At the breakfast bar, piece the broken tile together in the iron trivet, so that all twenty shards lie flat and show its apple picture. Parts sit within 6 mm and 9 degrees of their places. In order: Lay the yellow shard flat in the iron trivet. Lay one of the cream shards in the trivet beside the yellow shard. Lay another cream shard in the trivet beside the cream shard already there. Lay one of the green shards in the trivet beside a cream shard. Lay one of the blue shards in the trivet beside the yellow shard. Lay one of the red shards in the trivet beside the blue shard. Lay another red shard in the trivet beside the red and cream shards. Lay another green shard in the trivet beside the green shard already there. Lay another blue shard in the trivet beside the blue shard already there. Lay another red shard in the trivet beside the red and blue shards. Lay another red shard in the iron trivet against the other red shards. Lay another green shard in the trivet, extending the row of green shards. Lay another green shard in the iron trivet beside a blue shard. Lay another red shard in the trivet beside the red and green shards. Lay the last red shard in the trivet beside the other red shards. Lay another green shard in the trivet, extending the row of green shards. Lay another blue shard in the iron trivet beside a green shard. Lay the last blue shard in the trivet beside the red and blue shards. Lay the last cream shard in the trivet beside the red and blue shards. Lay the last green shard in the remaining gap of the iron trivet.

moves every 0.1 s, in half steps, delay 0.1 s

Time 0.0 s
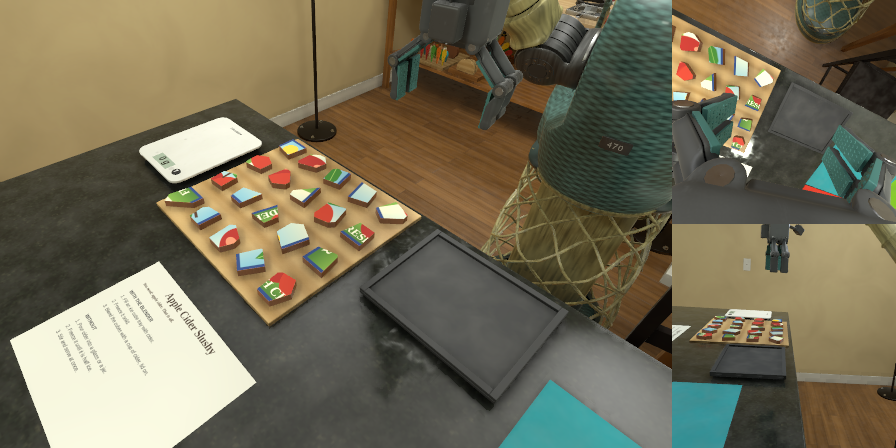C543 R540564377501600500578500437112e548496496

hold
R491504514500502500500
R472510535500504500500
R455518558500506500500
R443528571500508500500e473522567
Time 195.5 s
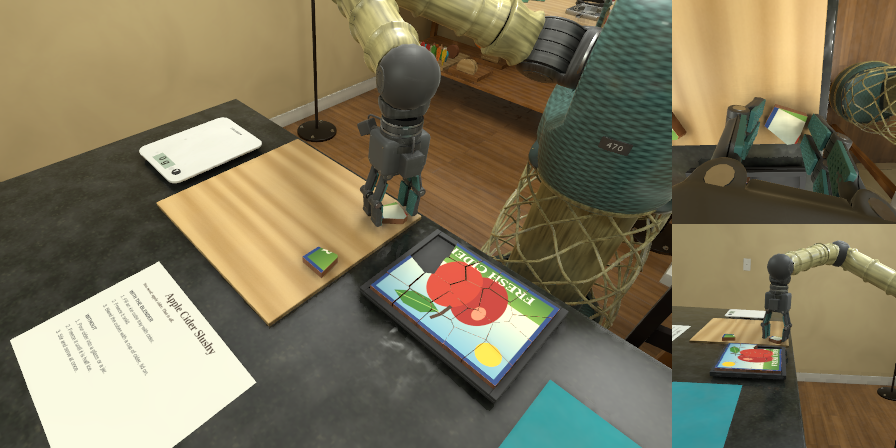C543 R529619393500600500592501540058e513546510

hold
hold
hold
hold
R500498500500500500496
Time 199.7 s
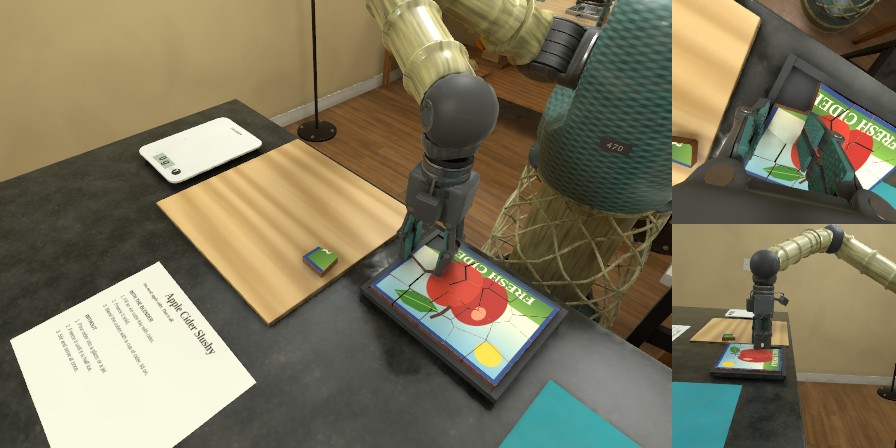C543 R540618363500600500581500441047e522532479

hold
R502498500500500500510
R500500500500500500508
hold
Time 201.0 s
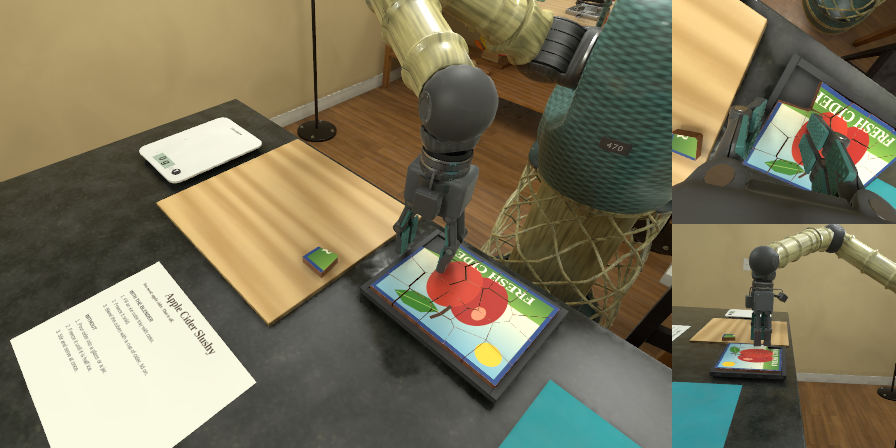C543 R537613363500600500586500450055e522532480

R430486501500436500500e481530515
R428494501500434500500e483530513
R432496501500434502500e482532509
R434498501500432502500e484530507
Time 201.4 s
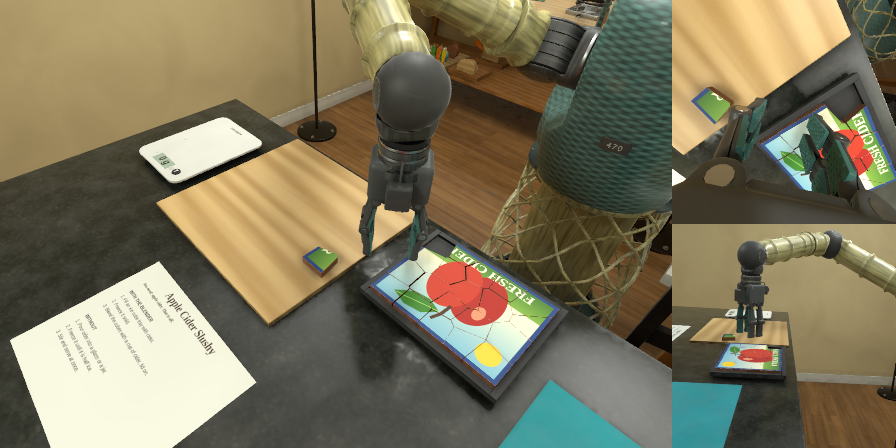C543 R520611364500600500600500502055e518539483

R432500501500432502500e486528507
R430504501500434502500e488528505
R432504501500434502500e488528503
R436508501500436502500e488530501
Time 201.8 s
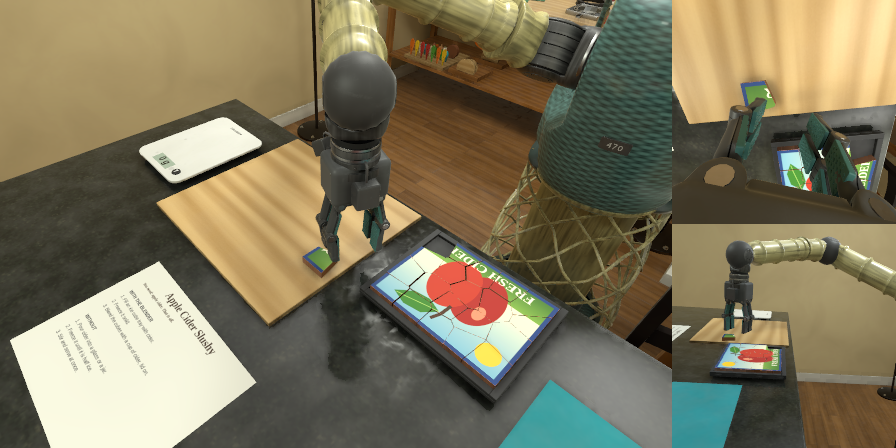C543 R507612365500600500589500545055e515545485

R452512500500450502500
R470516501500468502500
R486512499500484502500
R498508500
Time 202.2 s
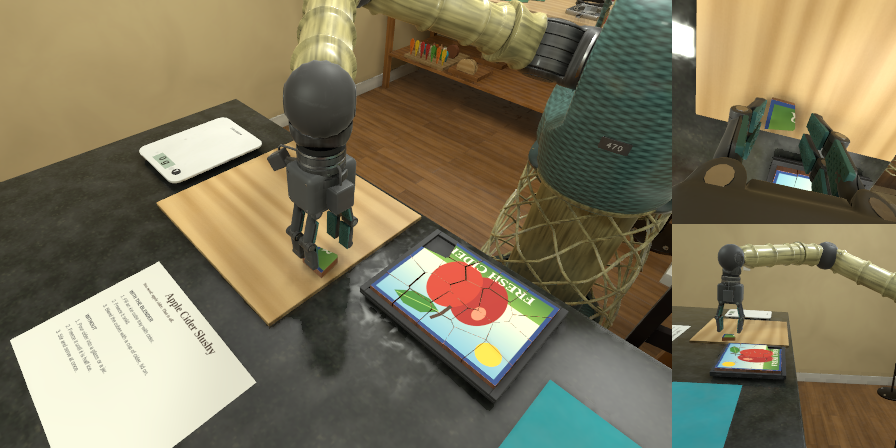C543 R499615365500600500574500567055e513549484

R502504500500500500500
hold
hold
R502508498
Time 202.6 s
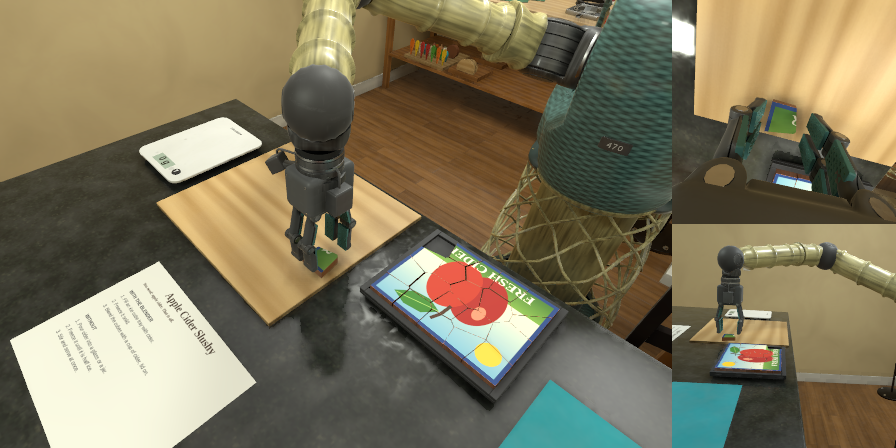C543 R499616365500600500574500567055e513549484

R502516496
R502518498
R502514500
R502508500
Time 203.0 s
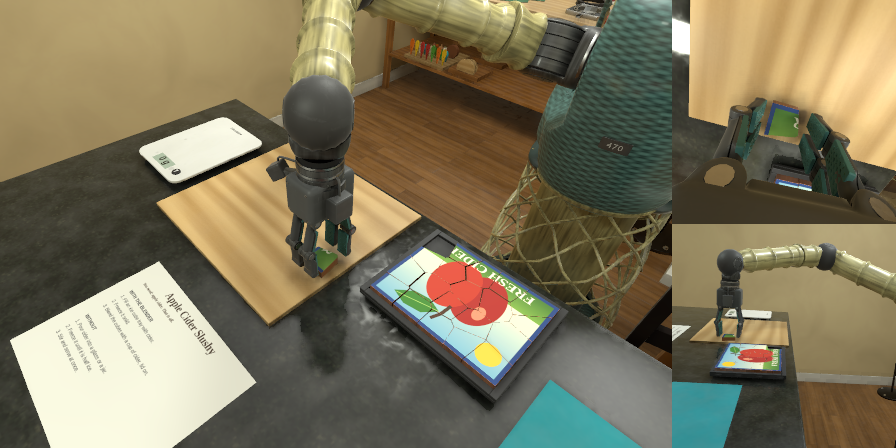C543 R499619365500600500574500567055e513550484

hold
hold
hold
R500500500500500500486
hold
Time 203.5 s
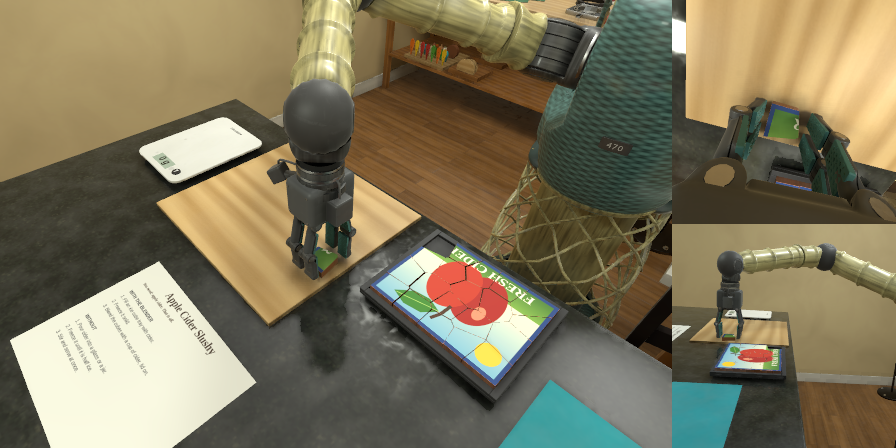C543 R499620365500600500574500567055e513550484

hold
R502500500500500500495
hold
hold
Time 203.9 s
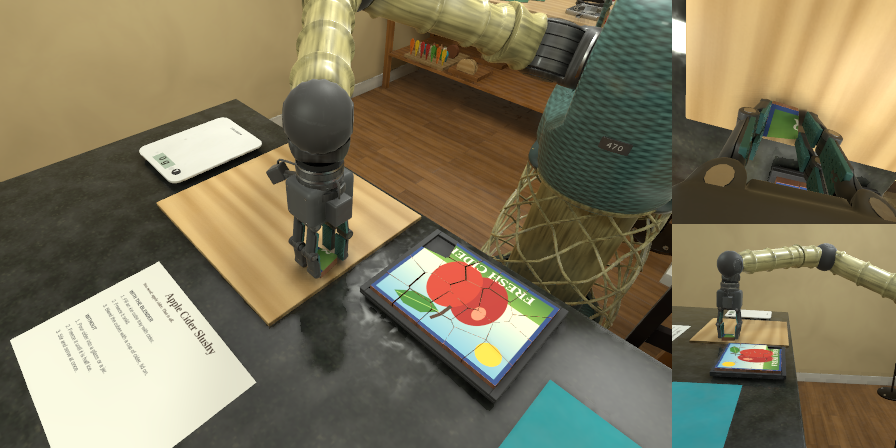C543 R499620365500600500574500567043e513550484

hold
hold
R504484500500504500500
R512468501500512500500
R540464506500534500500e506476510
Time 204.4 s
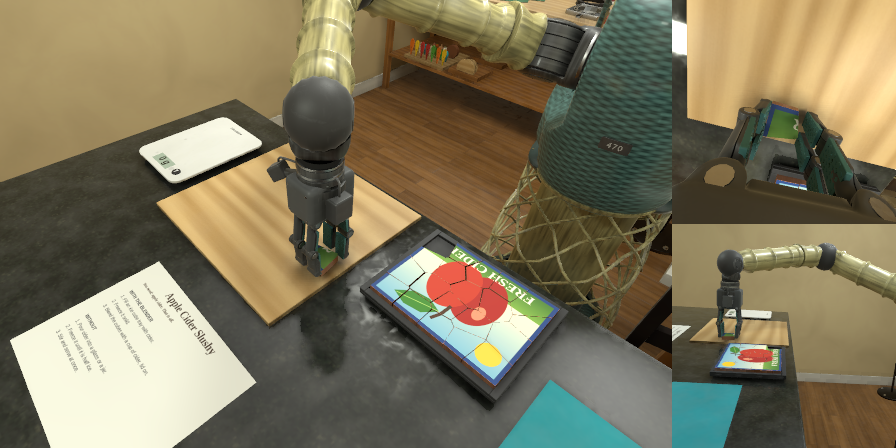C543 R500617365500600500577500564043e514549484

R567470511500558500500e507474514
R579478512500572500500e511468514
R583486512500576500500e512466509
R585490510500576498500e512468507
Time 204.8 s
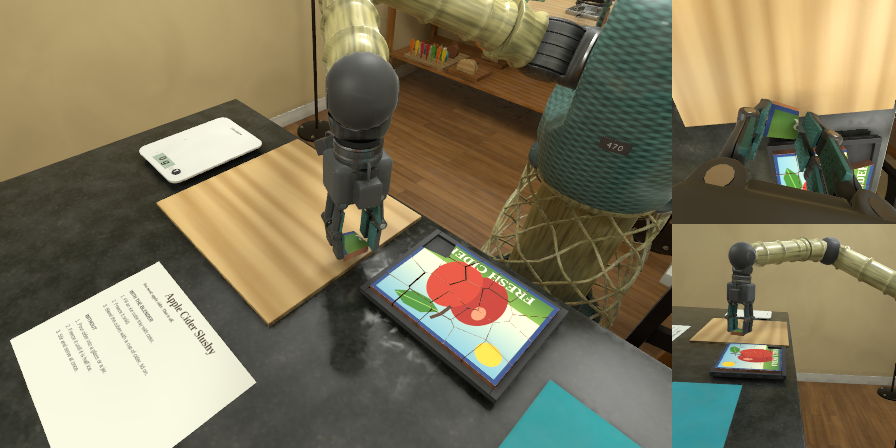C543 R518612367499600500599501513043e516542487

R583492512500576498500e514466503
R583496512500576498500e516464501
R583496512500576498500e520462497
R583500512500576498500e520462495
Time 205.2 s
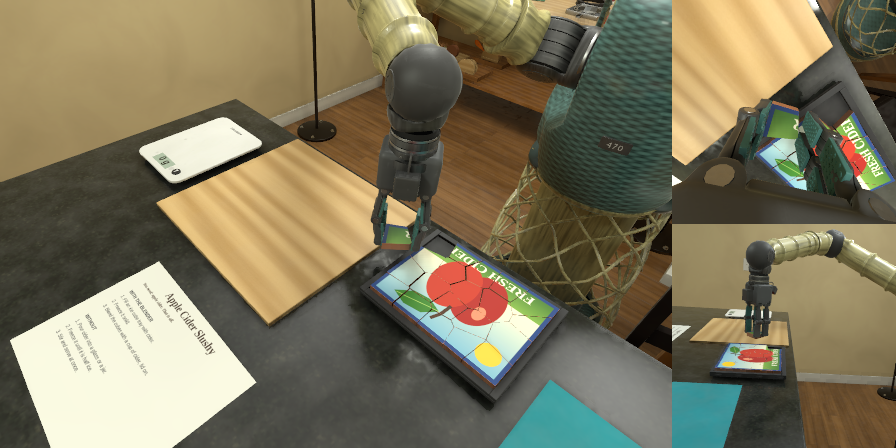C543 R533611369499600500593501464043e519534487

R579502510500574498500e520464493
R562508509500558498500e518472491
R540514506500538498500e512484491
R520514503500520498500e504496496
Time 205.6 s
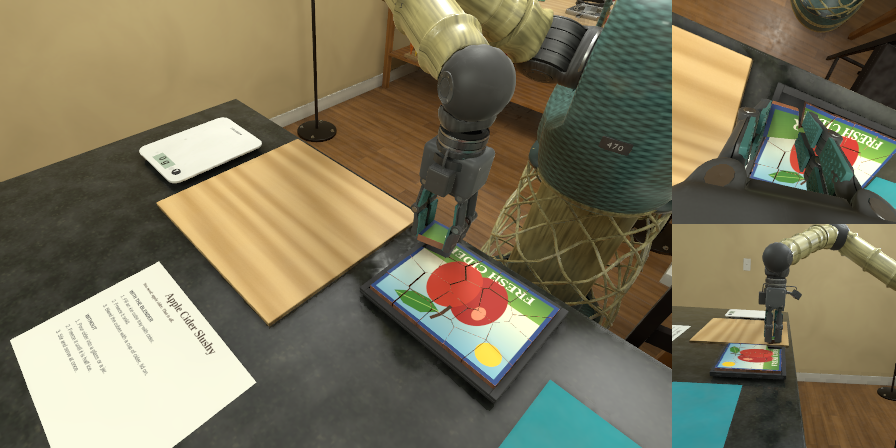C543 R547613371499600500569500428043e523528486

R506510502
hold
R500500500500500500500
hold
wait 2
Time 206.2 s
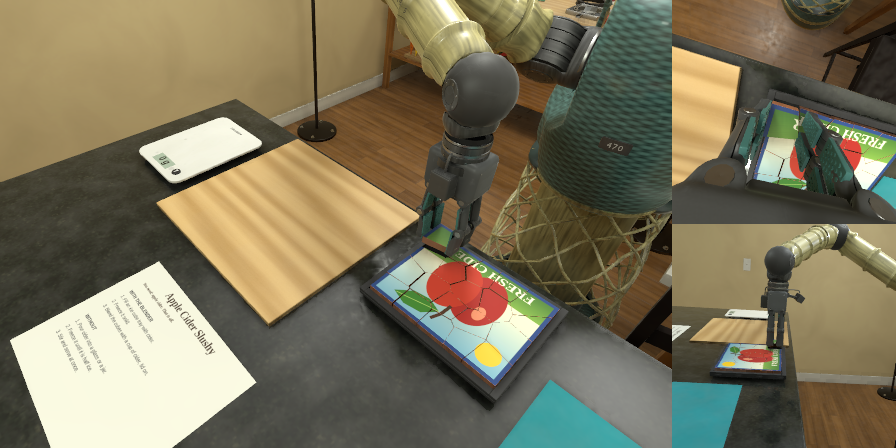C543 R547614371500600500567500426043e523528485

R502500498
R502504500
R500506500
R500508500
R500508498
